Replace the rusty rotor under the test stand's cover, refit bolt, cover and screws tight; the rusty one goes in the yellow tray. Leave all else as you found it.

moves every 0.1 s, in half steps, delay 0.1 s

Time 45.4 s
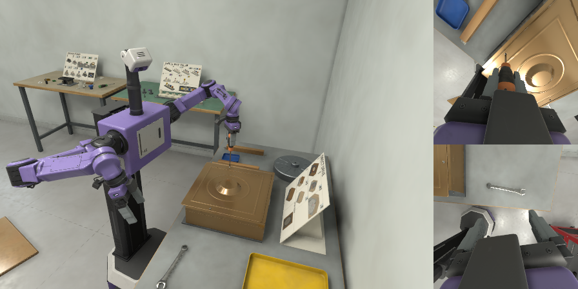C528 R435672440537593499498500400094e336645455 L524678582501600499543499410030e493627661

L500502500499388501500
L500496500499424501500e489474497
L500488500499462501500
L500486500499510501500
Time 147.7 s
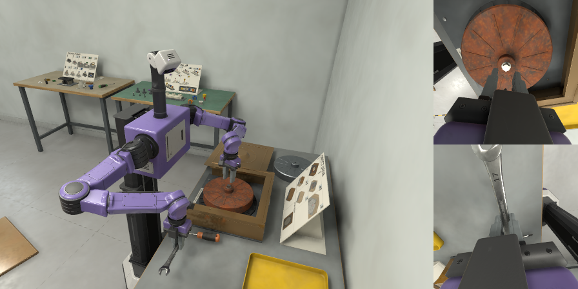C528 R468723445500600500406500534016e386656437 L520704536500600500573500432032e533667617

R492588497
R496566498
R499544499
R500526500
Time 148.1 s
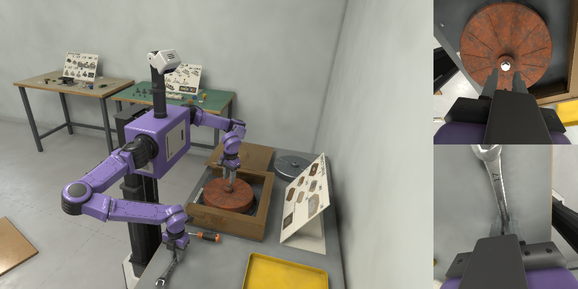C528 R467738444500600500408500538016e388656436 L520705535500600500569500427032e533669616

hold
hold
hold
R500500500499500501516
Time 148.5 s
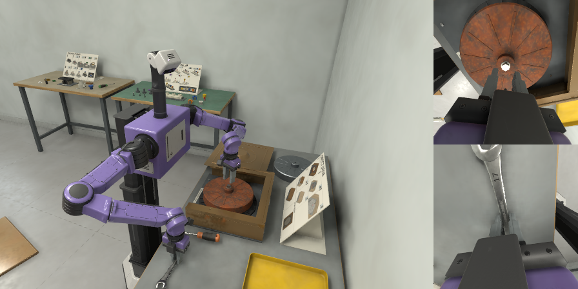C528 R467739444500600500408500538016e388656436 L520705535500600500569500428032e533669616

hold
R500500500
hold
hold
hold
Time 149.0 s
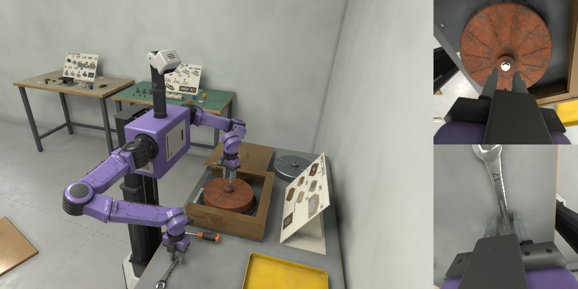C528 R467740444500600499408500538032e389656436 L520705535500600500569500428032e533669616

R500496500
R500480500
R500458500
R500428500
R500404503
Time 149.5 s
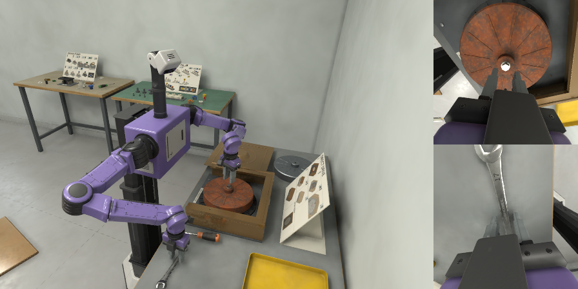C528 R467734444500600500408500538032e387656437 L521705535500600500569500428032e533669616

R500404500
R499418501
R500446500
hold
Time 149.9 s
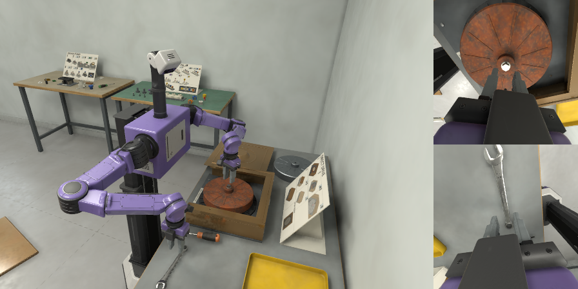C528 R467722445500600499408500538032e384656438 L520705535500600500569500428032e533669616

hold
R500496500500500500500
hold
hold
L500504500500494500500
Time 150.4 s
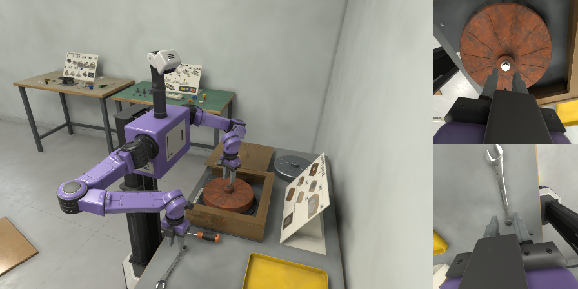C528 R467719445500600499407500538032e383656438 L520705535500600500569500428032e533669616

L501512501500486500500
L501524501500478500500
L501534501500474500500
L501540501501474499500
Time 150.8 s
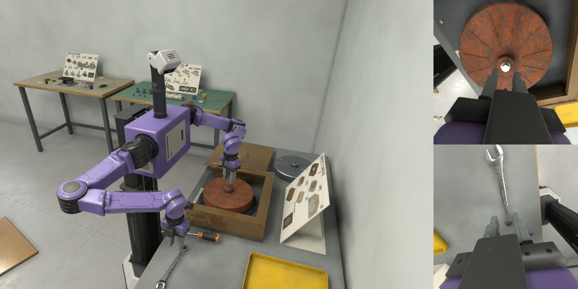C528 R467719445500600499408500538032e383656438 L521706535500600500573500432032e533669617

L500540503501478499500
L501532501500486500500
L500522500
hold
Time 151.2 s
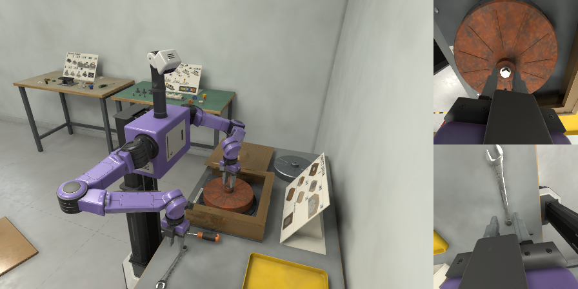C528 R467719445500600499408500538032e383656438 L521712536500600500581500441032e532672617

L500506500
hold
hold
hold
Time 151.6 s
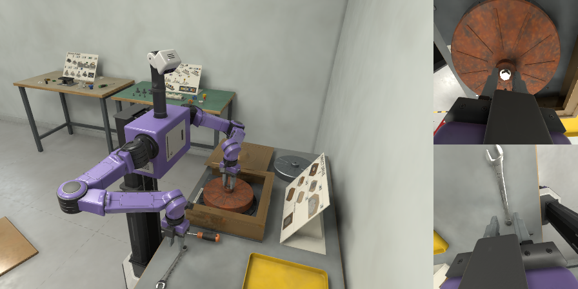C528 R467719445500600499408500538032e383656438 L521714536500600500582500442032e532673618

L499500501500500500468
hold
hold
L500500500
R501496499500494500540 L500500500500484500500
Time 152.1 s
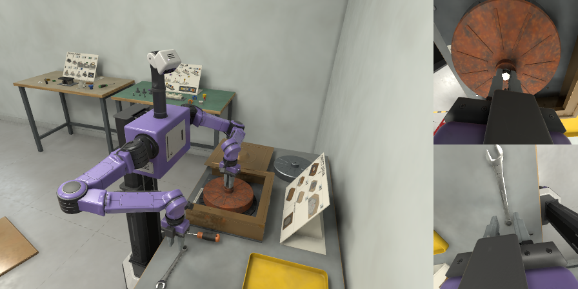C528 R467719445500600499408500538032e383656438 L521714536500600500582500442016e532673618

R506488495497484500540 L500500500500458500500e503492500
R512472486493466501540 L500500500500424500500
R519454477489444502523 L500500500500390500500e508472503
R527436470484420501500 L500500500500366500500
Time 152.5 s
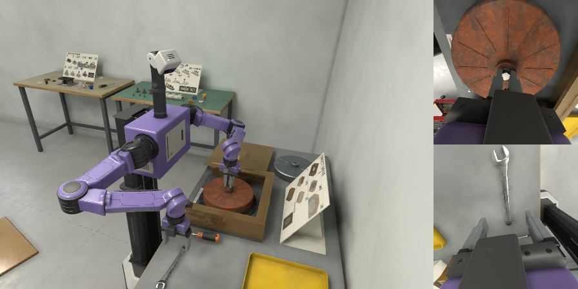C528 R468717443500600497404501528093e384656438 L521714536500600500593500464016e532672618

R534418463482400501500 L500500500500354500500e510458502
R534408463479388498500 L500500500500350500500
R534402466479380495500 L500500500500348500500e507458502
R529400473478378491500 L500500500500346500500
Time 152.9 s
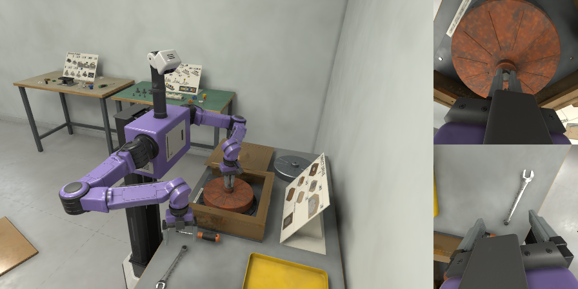C528 R473705438505599489403502475094e387656436 L521714536500600500592500540016e534665618

R523400481478376488500 L500500500500346500500e506458503
R517398489481376485500 L500500500500346500500
R514400498484376482500 L500500500500346500500e504456502
R511404503488382481500 L500500500500346500500
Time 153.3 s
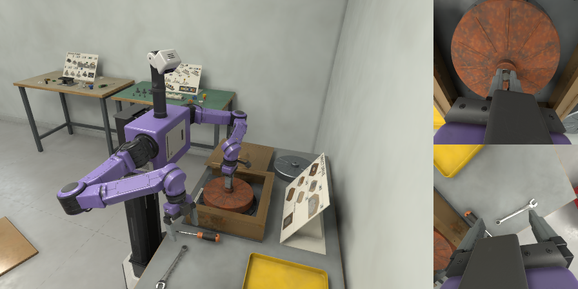C528 R477689435521597486440501420094e385657438 L521714536500600500532499595016e535658618

R508412509491392481500 L500500500500346500500e501458499
R507426510494410484500 L499500499500346500500
R504444510496432487500 L499500499500346500500e499458493
R503464506498454491500 L499500499499346499500
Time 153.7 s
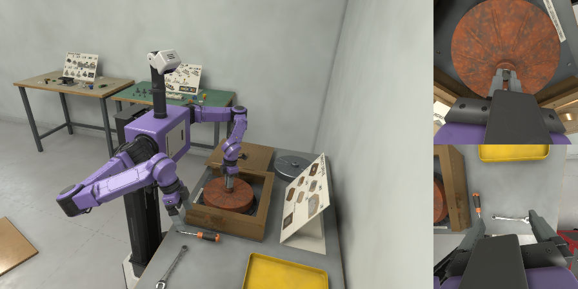C528 R478674437536593499497500400094e384661439 L521714536500600501442499581016e535648618

R500482503 L499500499499346499500e497458497
R500492500 L499500499500346500500
L499500499500348500500e495456494
L499500499500348500500
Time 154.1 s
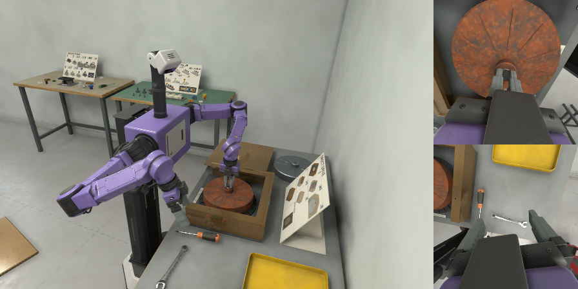C528 R478672437537593502508500400094e384661439 L521714536500600501402500522016e535643617

L499500499500346500500e491450490
L499500499499346499500e489450488
L499500499499346499500
L499500499499346499500e485448487
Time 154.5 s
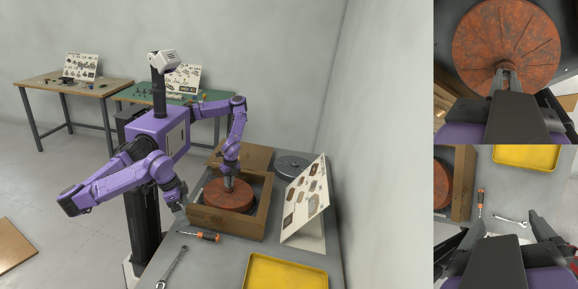C528 R478672437537593502508499400094e384661439 L521714536500600501418500442016e533635615

L499500499500346500500
L499500499499346501500e481450485
L499500499499346501500e478448482
L499500499499346499500e477448481
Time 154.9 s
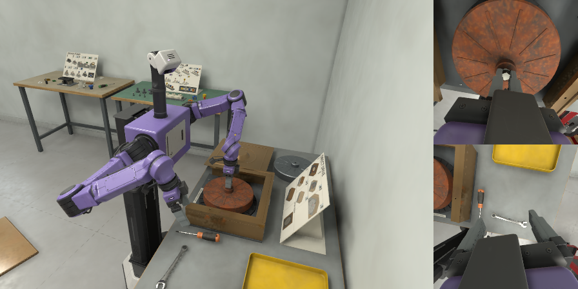C528 R478672437537593502508500400094e384661439 L521714536500600501488501401016e530627613

L499500499500348500500
L499500499500358500500e458428463
L499500499500374500500e441414451
L499500499499406499500e441422454
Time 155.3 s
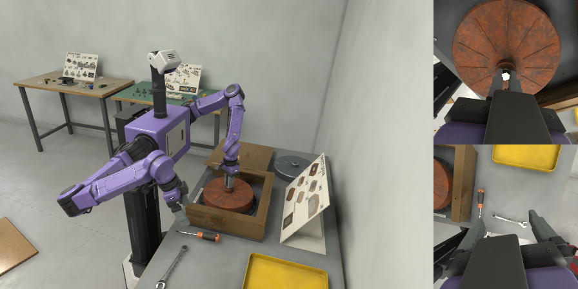C528 R478672437537593502508499400094e384661439 L521713536500600501563501423016e526618609

L499500499499442499500
L499500499500472500516
hold
hold
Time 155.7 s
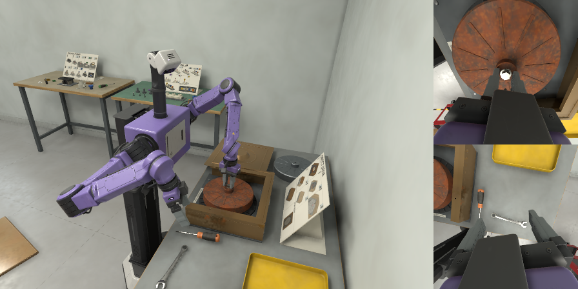C528 R478672437537593503508500400094e384661439 L521714536500600500585500448032e519608603

hold
L501498501499516499500e493494495
L501498501500542500500e488488492
L500500500500576500500
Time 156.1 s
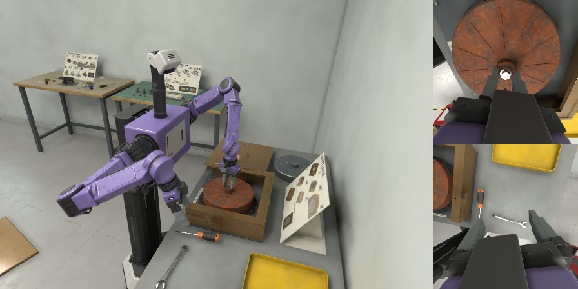C528 R478672437537593503508500400094e384661439 L521713536500600500583500445032e519608603

L500500500500610500500
L500500500500632500500
L501500501500644500500e540546531
L501500501500648500500
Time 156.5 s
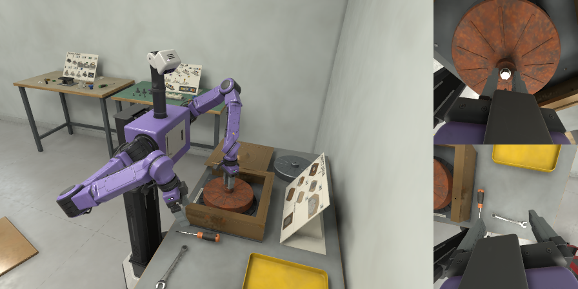C528 R478672437537593503508500400094e384661439 L521713536500600500540500408032e520609604

L500500500500650500500e541558533
L500500500500652500500
L500500500500652500500e534560528
L501500501500652500500
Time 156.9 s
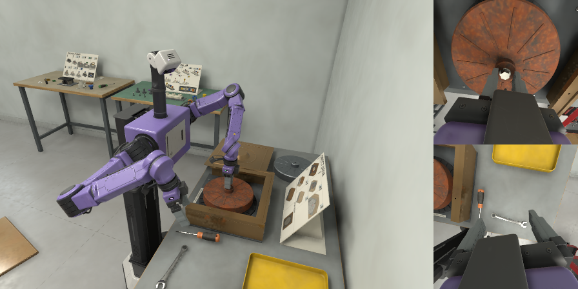C528 R478672437537593503508500400094e384661439 L521713536500600500460500408032e526617609

L501500501500652500500e527558524
L501500501500652500500
L500500500499652499500e520558519
L500502500499650499500
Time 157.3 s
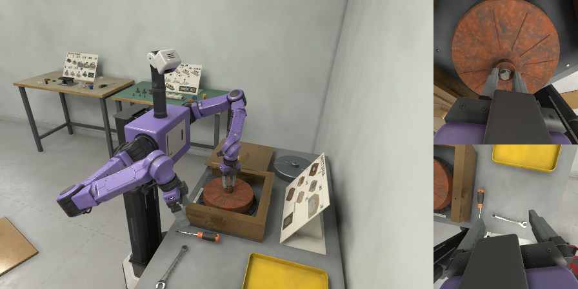C528 R478672437537593503508500400094e384661439 L521713536500600500405500468032e530626613

L500502500500650500500e516556515
L501500501501652499500
L501500501501652499500e512554510
L500500500500652500500
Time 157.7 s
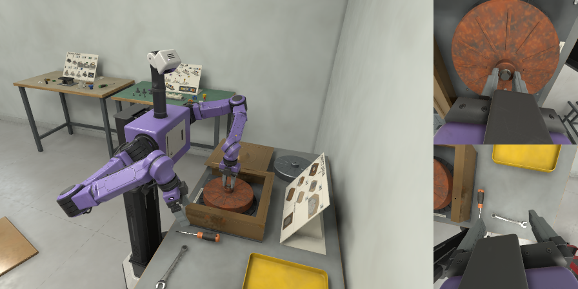C528 R478672437537593503508500400094e384661439 L521713536500600500412500547032e533634615

L500500500500652500500e509556513
L500500500500652500500
L500502500500652500500e505548509
L501502501500652500500e504548510
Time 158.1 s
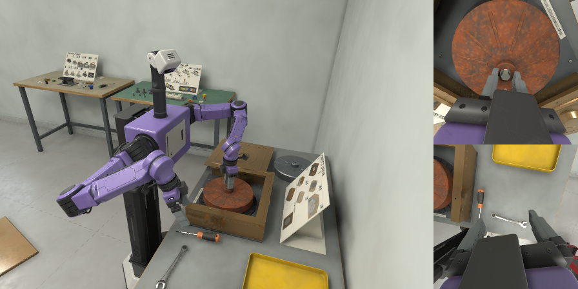C528 R478672437537593503508500400094e384661439 L521713536500600501486499599032e535644617

L500500500500650500500
L500500500500650500500e503548506
L500500500500652500500
L500500500500652500500e500548506
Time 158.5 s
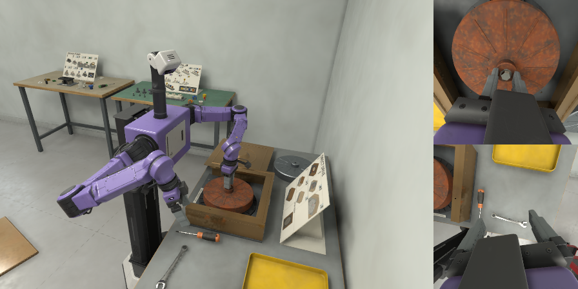C528 R478672437537593503508500400094e384661438 L521713536500600501554500584032e535650618

L501500501500652500500
L500500500500652500500e497550506
L500502500500652500500
L500500500500642500500e493558501
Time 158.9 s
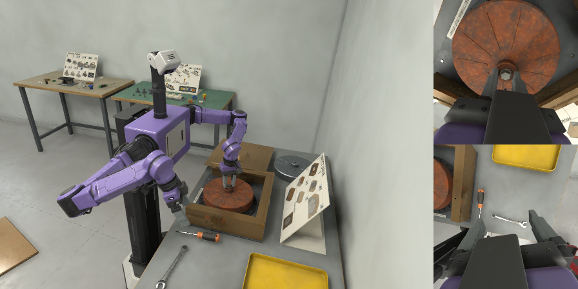C528 R478672437537593503508500400094e384661439 L521713536500600500600500507032e535659618

L500500500500624500500
L501500501500592500500
L500500500500556500500
L500500500
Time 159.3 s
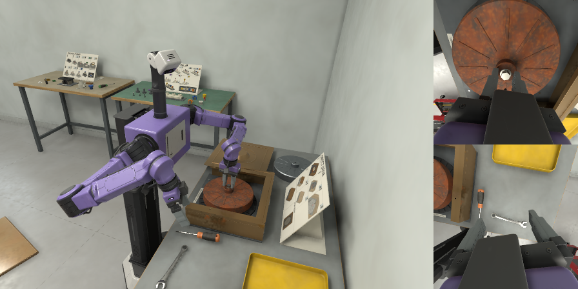C528 R478672437537593503508500400094e384661439 L521713536500600500589500454032e534664618

hold
hold
hold
hold
L500500500500500500468
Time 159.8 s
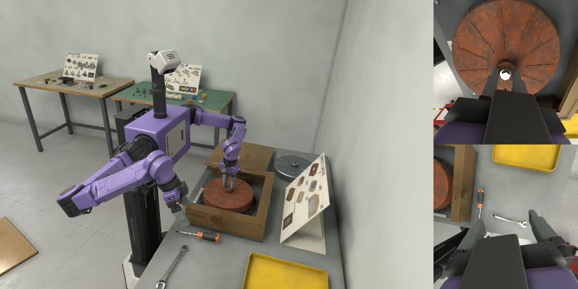C528 R478672437537593503508500400094e384661439 L521713536500600500585500448032e534665618

hold
hold
hold
L500500500500486500500e500502503
L500500500500460500500
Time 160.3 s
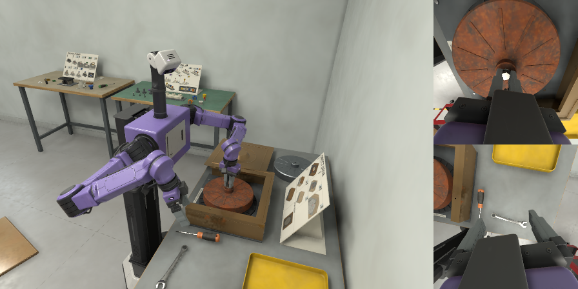C528 R478672437537593503508500400094e384661439 L521713536500600500585500448016e534665618

L500500500500424500500e503482500
L500500500500390500500
L500500500500368500500e506464503
L500500500500356500500
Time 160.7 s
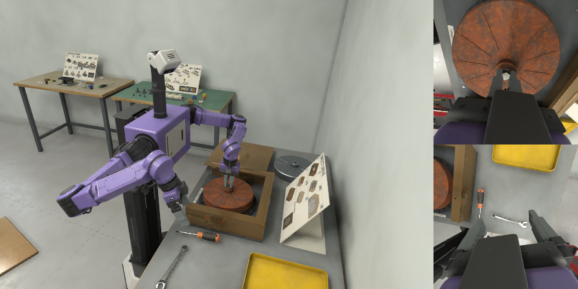C528 R478672437537593502508500400094e384661439 L521713536500600500598500478016e534663618

L500500500500350500500e504460502
L500500500500348500500
L500500500500348500500e503456500
L500500500500348500500
